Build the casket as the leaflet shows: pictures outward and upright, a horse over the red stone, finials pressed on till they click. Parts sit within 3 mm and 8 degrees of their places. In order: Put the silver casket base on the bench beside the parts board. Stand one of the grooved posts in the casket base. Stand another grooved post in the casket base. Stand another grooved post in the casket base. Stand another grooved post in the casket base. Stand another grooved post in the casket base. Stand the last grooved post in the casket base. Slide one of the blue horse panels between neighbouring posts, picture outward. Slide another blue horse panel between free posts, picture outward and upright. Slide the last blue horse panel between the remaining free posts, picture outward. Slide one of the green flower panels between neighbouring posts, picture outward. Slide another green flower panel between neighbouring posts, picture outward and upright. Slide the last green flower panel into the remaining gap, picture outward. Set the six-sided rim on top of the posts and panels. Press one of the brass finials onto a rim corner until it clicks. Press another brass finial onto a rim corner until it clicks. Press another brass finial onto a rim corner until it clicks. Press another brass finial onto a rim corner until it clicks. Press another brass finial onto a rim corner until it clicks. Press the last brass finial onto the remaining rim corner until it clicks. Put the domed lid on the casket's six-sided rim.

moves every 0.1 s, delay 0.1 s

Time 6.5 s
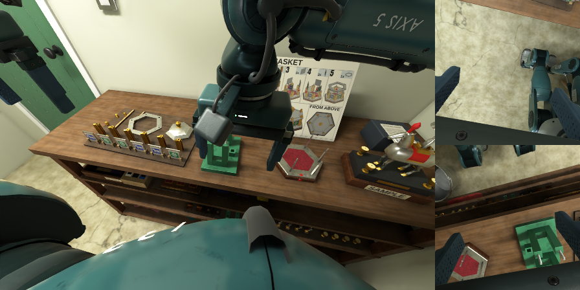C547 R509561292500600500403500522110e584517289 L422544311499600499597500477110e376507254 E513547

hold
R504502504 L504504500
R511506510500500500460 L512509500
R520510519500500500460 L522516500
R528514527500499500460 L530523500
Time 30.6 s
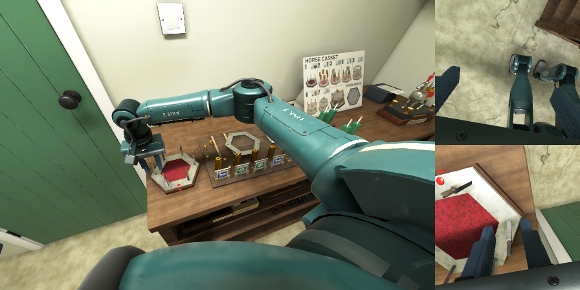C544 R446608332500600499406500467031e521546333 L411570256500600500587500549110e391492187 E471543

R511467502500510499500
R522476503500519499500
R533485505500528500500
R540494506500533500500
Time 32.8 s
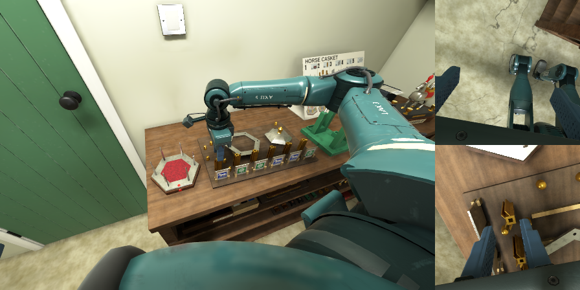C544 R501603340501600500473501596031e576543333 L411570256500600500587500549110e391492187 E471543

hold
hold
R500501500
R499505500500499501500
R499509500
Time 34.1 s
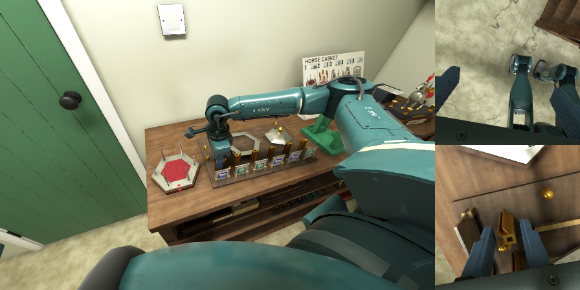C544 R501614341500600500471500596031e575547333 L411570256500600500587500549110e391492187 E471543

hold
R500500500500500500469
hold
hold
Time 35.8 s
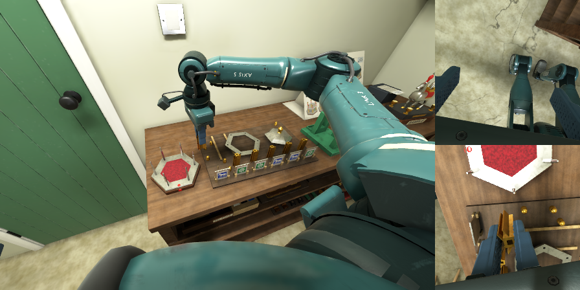C544 R482586344500600500452500587016e554536338 L411570256500600500587500549110e391492187 E471543

R445498508500483500500
R447501508501483501500
R454504507501485501500
R462506506501488501500
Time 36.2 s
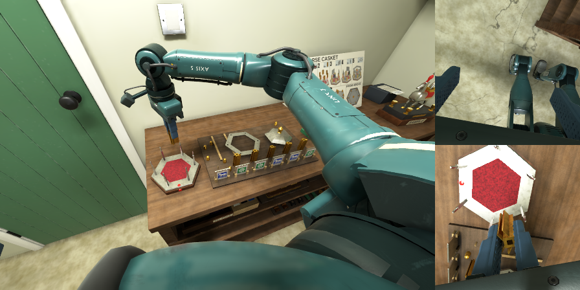C544 R459585347500600500432500573016e532536336 L411570256500600500587500549110e391492187 E471543

R474510505500492501500
R485511504500495501500
R494507502
R498503501501500500500
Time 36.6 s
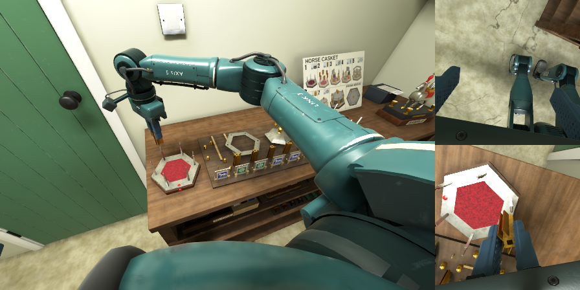C544 R450589349500600500424500565016e524537334 L411570256500600500587500549110e391492187 E471543

hold
R500500500
hold
R501502500500499500500
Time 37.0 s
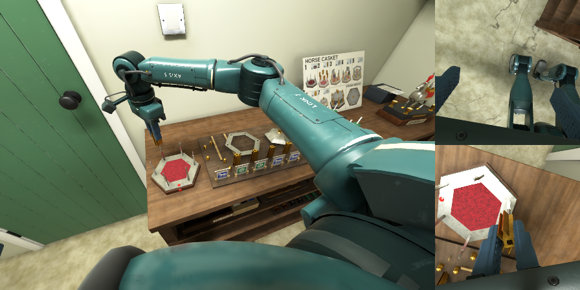C544 R449589349500600500424499565016e524537334 L411570256500600500587500549110e391492187 E471543

R500504500500498500500
R500506500
R500506500
R500506500
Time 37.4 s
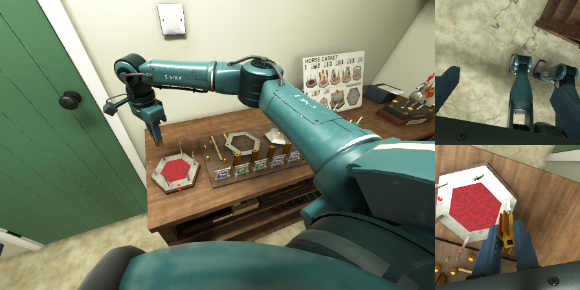C544 R449591349500600500423500564016e524539334 L411570256500600500587500549110e391492187 E471543

R500505501
R500505500
R500506500
R500506500
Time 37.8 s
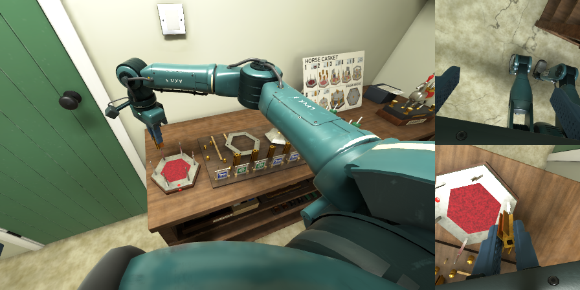C544 R449594349500600500423500564016e524540334 L411570256500600500587500549110e391492187 E471543

R500506500
R500505500
R500505500
R500505500
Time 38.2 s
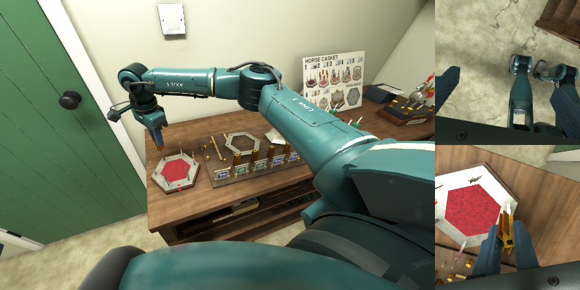C544 R449597349500600500423500564016e524541334 L411570256500600500587500549110e391492187 E471543

R500506500
R500506500
R500506500
R500506500
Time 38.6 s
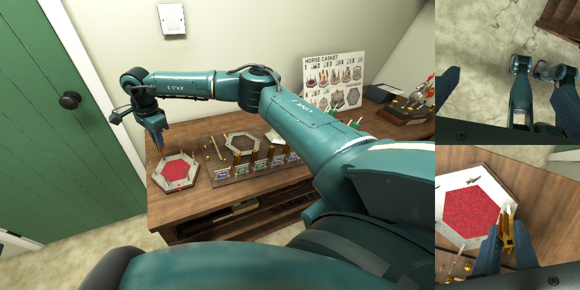C544 R449599349500600500423500564016e524542334 L411570256500600500587500549110e391492187 E471543

R500505500
R500505500
R500506500
R500506500
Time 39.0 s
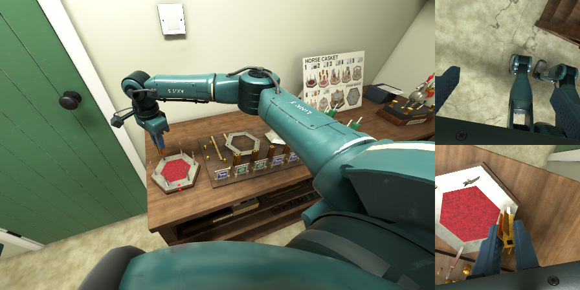C544 R449601349500600500423500564016e524543334 L411570256500600500587500549110e391492187 E471543

R500505500
R500505500
R500506500
R500506500
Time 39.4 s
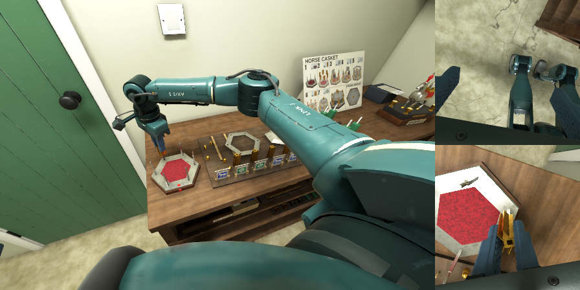C544 R449604349500600500423500564016e524545334 L411570256500600500587500549110e391492187 E471543

R500506500
R500505500501499500500
R500505500
R500505500
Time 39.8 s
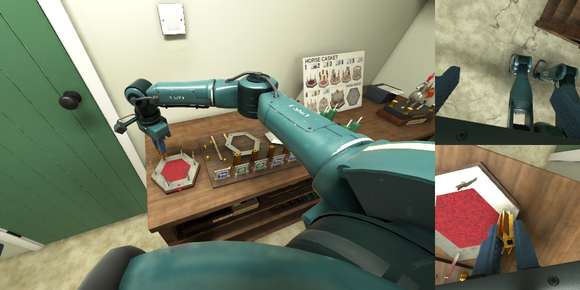C544 R449606349500600501423499563016e523546334 L411570256500600500587500549110e391492187 E471543

R500506500
R500506500
R500506500
R500506500
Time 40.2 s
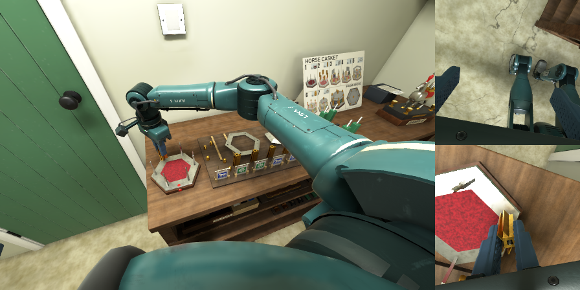C544 R449609349500600501423499563016e523547334 L411570256500600500587500549110e391492187 E471543

R500506500
R500505500
R500505500
hold
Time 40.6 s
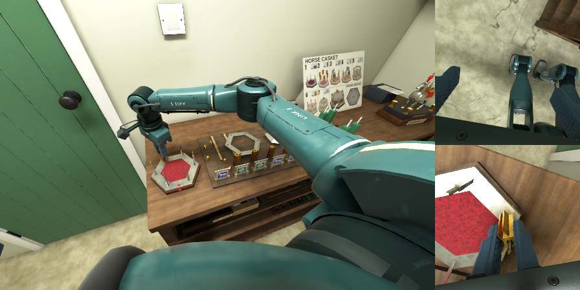C544 R449611349500600501423499563016e523548334 L411570256500600500587500549110e391492187 E471543

hold
R500501500500500500515
hold
hold
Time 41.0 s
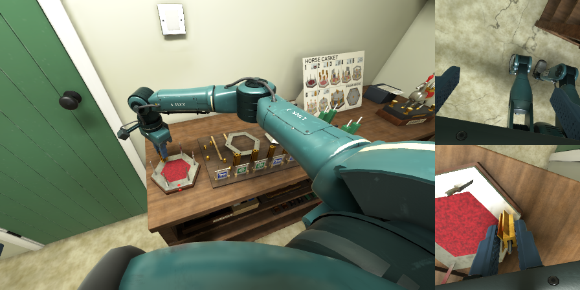C544 R449611349500600501423499563029e523548334 L411570256500600500587500549110e391492187 E471543

hold
R500498500
R500491500
R501481500
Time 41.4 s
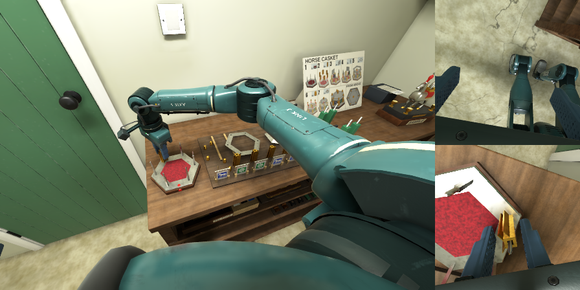C544 R449609349500600501423499563031e523548334 L411570256500600500587500549110e391492187 E471543

R502471500500501500500
R507468500500502500500
R524475499500506500500
R542486498499511499500
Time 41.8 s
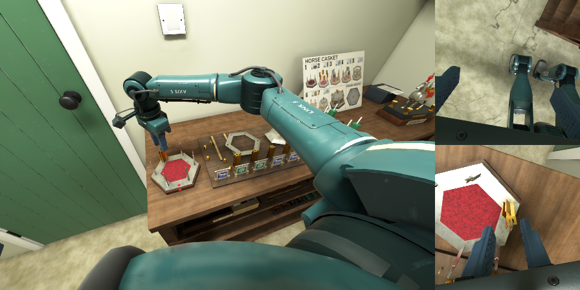C544 R454598349500600502425499566031e529542336 L411570256500600500587500549110e391492187 E471543

R552495498499513499500
R555499498499514500500e556494505
R557501497500514500500e557496501 Le500502499
R557502497500515500500
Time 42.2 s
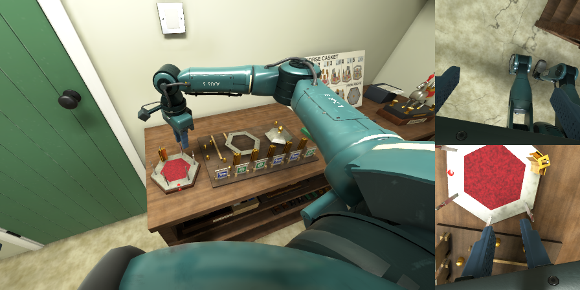C544 R476596348500600501440499580031e552539338 L411569256500600500587500549110e391492187 E471543

R557504497499514499500
R557507497499514499500
R556507497499514499500
R554507497499514500500
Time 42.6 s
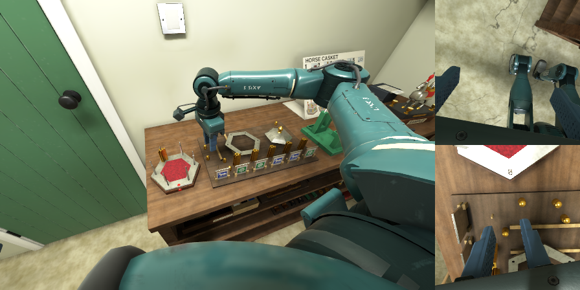C544 R500599347500600501457500591031e574541333 L411570256500600500587500549110e391492187 E471543

R547509498499512500500
R539510498500510499500
R526511499500506499500
R516510499500504500500
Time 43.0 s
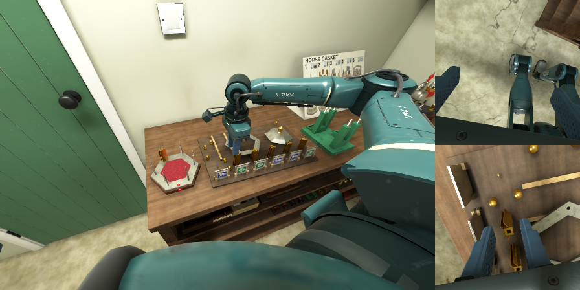C544 R516603346500600500471500596031e589543326 L410570256500600500587500549110e391492187 E471543

R507507499
hold
hold
hold
R500504502500499499500
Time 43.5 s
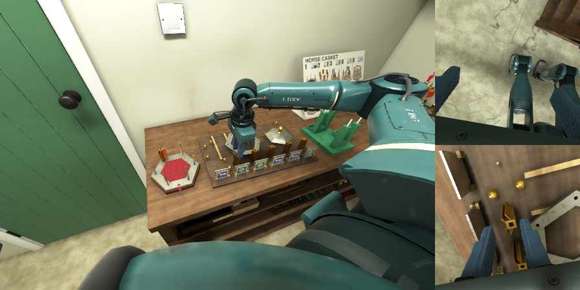C544 R518604345500600500473500596031e591543325 L411570256500600500587500549110e391492187 E471543

R500510503500498499500
R499514502
R499516500
R500516500
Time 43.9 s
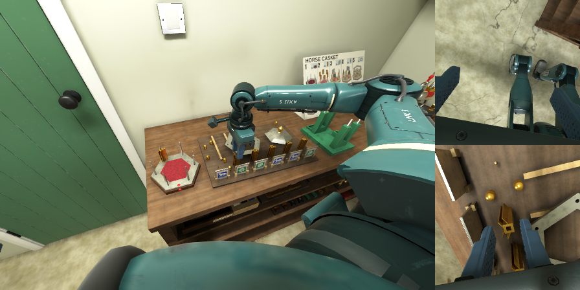C544 R518609346501600500471500596031e590545326 L411570256500600500587500549110e391492187 E471543

R501514500
R500509500
R500503500
hold
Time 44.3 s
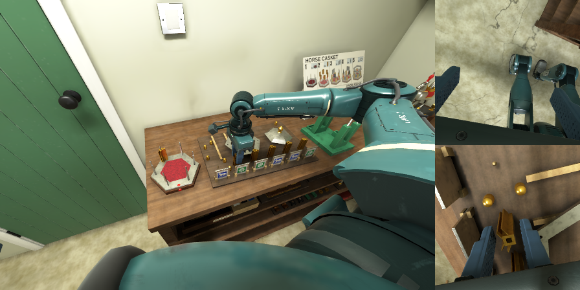C544 R518614346501600500471500596031e589546326 L410570256500600500587500549110e391492187 E471543

R500499500500500500469
R500500500
hold
hold
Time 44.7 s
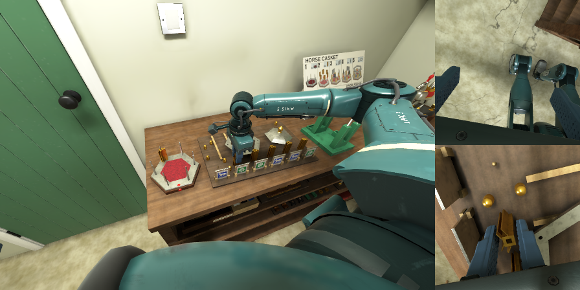C544 R518613346501600500471500596016e589546326 L411570256500600500587500549110e391492187 E471543

hold
hold
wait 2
R500491500e501494500
R499481500500499500500e501490500
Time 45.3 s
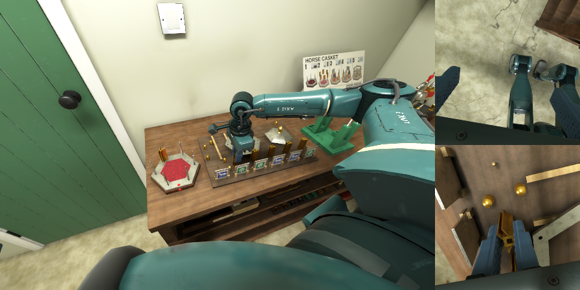C544 R518612346501600500471500596016e589545326 L411570256500600500587500549110e391492187 E471543

R495469499500497500500
R489463498500493500500
R475463495500485500500
R463467493499477500500
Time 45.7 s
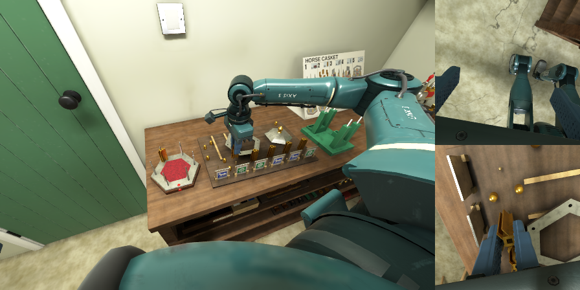C544 R513598345501600500460500592016e586541328 L410570256500600500587500549110e391492187 E471543

R455474491499471500500
R452481491500469500500
R450487490500468500500
R449490490500467501500e452491511
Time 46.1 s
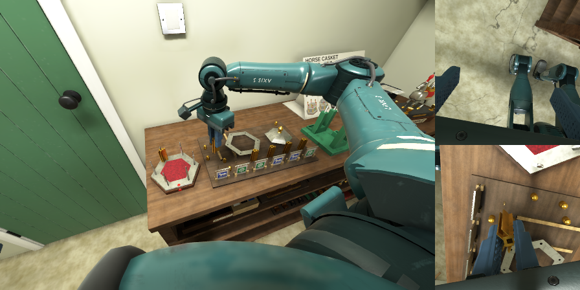C544 R491589341501600500421501561016e568538335 L411570256500600500587500549110e391492187 E471543

R449494491500467501500
R450496491500468501500
R450497490500468500500
R451498490501468500500
